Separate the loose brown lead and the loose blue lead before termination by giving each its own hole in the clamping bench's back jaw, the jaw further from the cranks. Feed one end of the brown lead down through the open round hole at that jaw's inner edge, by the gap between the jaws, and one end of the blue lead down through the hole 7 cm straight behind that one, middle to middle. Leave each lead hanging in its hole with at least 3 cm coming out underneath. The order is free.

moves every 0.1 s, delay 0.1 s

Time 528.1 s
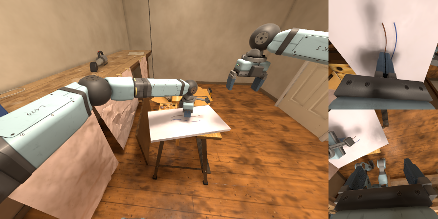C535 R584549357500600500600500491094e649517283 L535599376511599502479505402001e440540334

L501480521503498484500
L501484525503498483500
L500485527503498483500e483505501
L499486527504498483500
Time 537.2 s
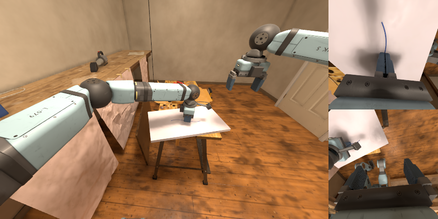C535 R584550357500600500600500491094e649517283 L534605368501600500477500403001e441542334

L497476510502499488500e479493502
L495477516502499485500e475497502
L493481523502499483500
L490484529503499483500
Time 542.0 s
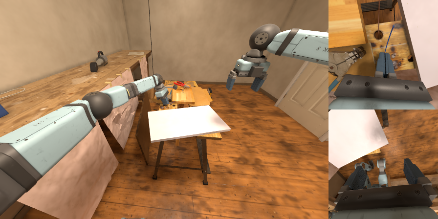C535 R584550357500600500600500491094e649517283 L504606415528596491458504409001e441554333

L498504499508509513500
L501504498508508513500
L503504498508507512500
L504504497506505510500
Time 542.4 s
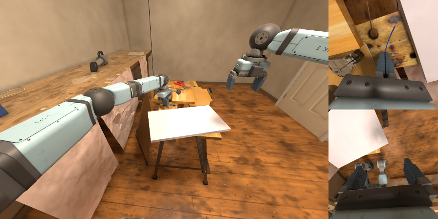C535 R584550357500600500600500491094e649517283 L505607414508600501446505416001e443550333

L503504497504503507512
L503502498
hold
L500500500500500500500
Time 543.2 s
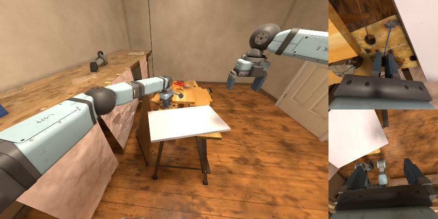C535 R584550357500600500600500491094e649517283 L505609413502600505443505418013e444550333

L500481499500500500540
L498470496499500501540
L496465491498500501540e487479503
L494463485498500500540e476476502
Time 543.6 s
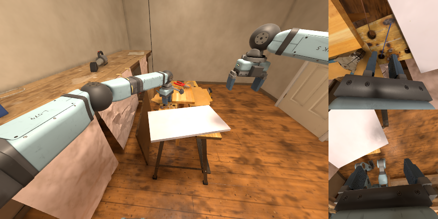C536 R584550357500600500600500491094e649517282 L505597411501600503443503418052e439543334

L492465480498500500528e472476502
L490468478498500501500e471481500
L491472479e474485499
L494479483e481487499
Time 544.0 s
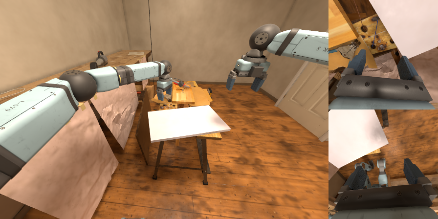C535 R584550357500600500600500491094e649517282 L501582402500600502443501418080e427534334

L495486488499500500500
L497494494
L500498499499500500500
hold
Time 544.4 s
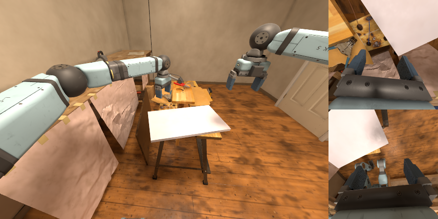C535 R584549357500600500600500491094e649517283 L500578399500600501443501418080e424532334

hold
hold
hold
hold
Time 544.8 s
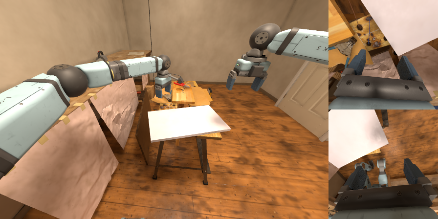C535 R584549357500600500600500491094e649517283 L500578399500600500443500418080e424532334

hold
hold
hold
hold
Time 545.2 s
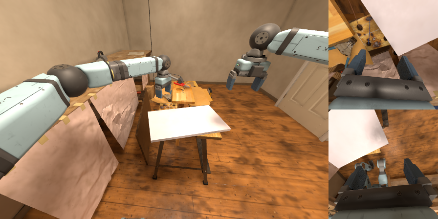C535 R584549357500600500600500491094e649517283 L500578399500600500443500418080e424532334

hold
hold
hold
hold
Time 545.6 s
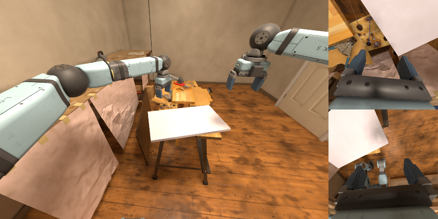C535 R584549357500600500600500491094e649517283 L500578399500600500443500418080e424532334

done
